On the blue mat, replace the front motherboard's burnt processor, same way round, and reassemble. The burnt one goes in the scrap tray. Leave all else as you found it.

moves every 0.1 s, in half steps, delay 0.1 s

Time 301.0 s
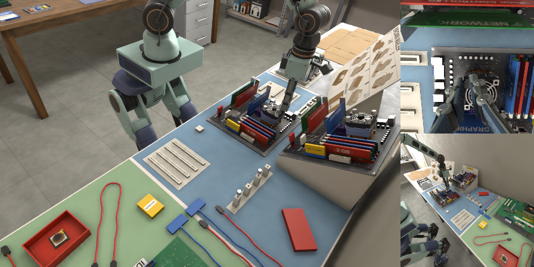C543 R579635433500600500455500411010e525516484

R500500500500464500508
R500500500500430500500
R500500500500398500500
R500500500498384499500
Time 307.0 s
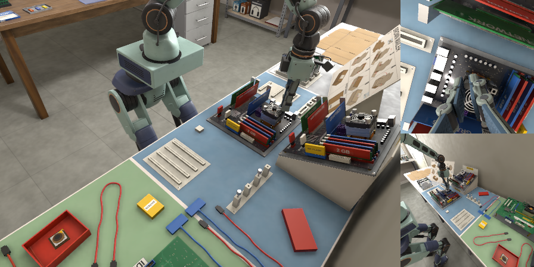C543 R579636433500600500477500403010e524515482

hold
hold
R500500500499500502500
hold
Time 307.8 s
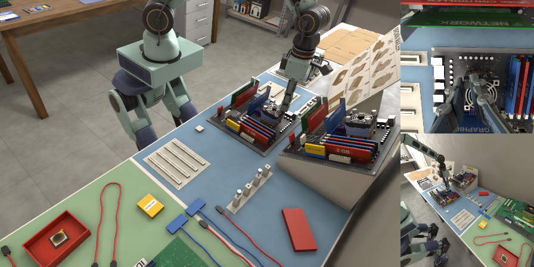C543 R579636433500600500454500411015e525516483

hold
R500496500500496500500
R500480500500486500500
R496462495500470500500
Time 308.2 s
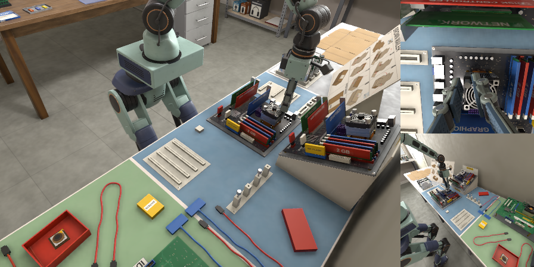C543 R579635433500600500457500410018e525516483

R486452472500442500500
R474450445499420502500
R463468424499408502500
R458488410498402499500
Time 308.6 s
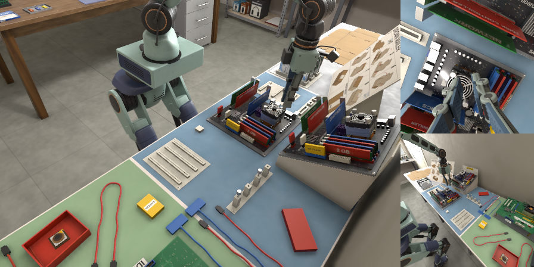C543 R576626427500600500494500400018e519512479

R456498403500400500500
R454498402500398500500
R454500402500398500500
R453502401497398500500
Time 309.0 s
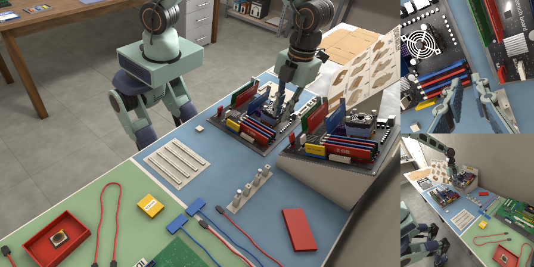C543 R565624405500600501571500430018e515513466

R456500403497398500500
R455500405498398499500
R454504402500398500500
R456510406499400502500
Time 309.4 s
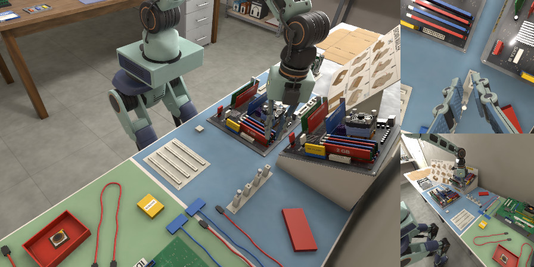C543 R555625384500600500600500498018e511516451

R464526419497402500500
R471540440498410499500
R482542464498432499500
R495534486498456499500
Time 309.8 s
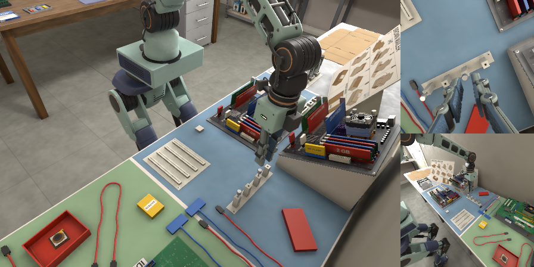C543 R547631368500600501578500562018e506523437

R501520498497478500500
hold
hold
hold
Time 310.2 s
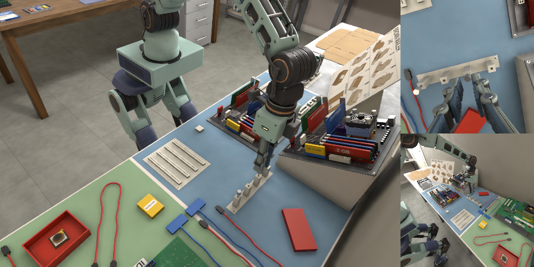C543 R547635367500600500568500573018e506525434

R498512503
R498522506
R499524504
R500518500
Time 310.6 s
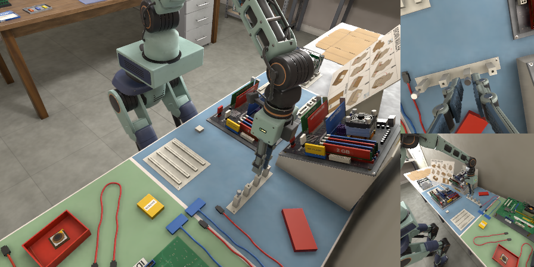C543 R547638368500600500568500573018e506526434

R500512500
hold
hold
R500500500500500500482
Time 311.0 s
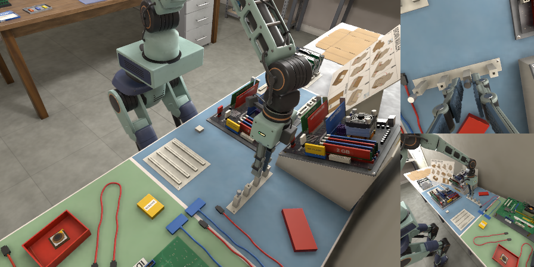C543 R547640368500600500568500573018e506526433

hold
hold
hold
hold
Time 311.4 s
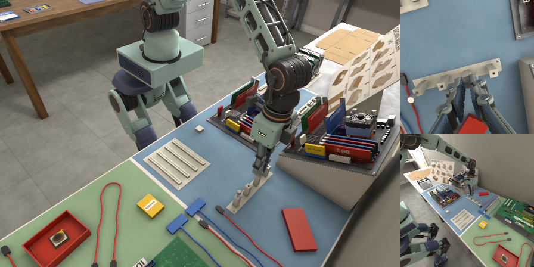C543 R547640368500600500568500573011e506527433

hold
hold
hold
R500482500
R500464500500498500500
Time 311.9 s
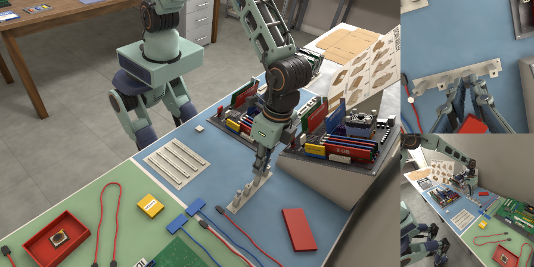C543 R547640368500600500568500573010e506527433

R500444500500490500500
R500430503500478500500
R503422512500454500500
R506428528502430501500
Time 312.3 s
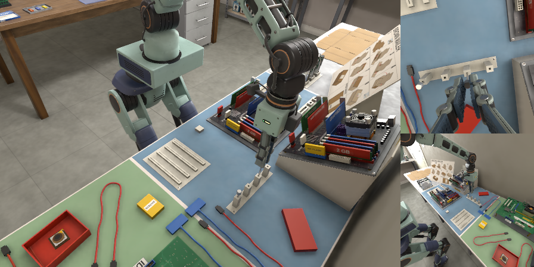C543 R547628368500600499562500579010e504522436

R515444549502410501500
R519464567499402502500
R523480578499396502500
R525490582502394501500
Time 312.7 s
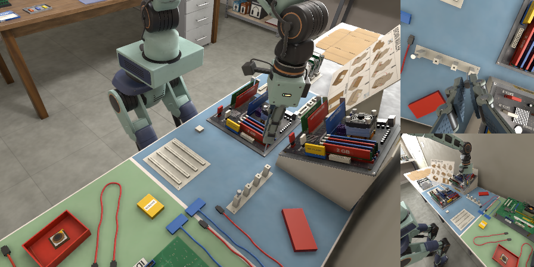C543 R550616378500600500504500600010e498515443

R525498582502396501500
R524502581500398500500
R524502581500398500500
R525500582502396501500
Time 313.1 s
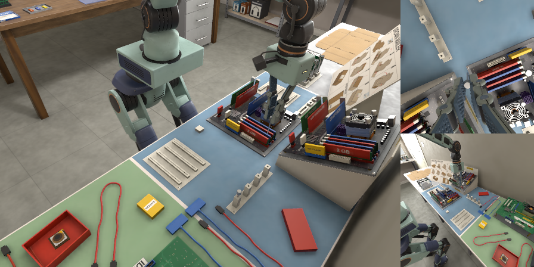C543 R555615396500600499431501573010e494510450

R525500582502396501500
R524500584500394500500
R524500584500394500500
R524500581502396501500
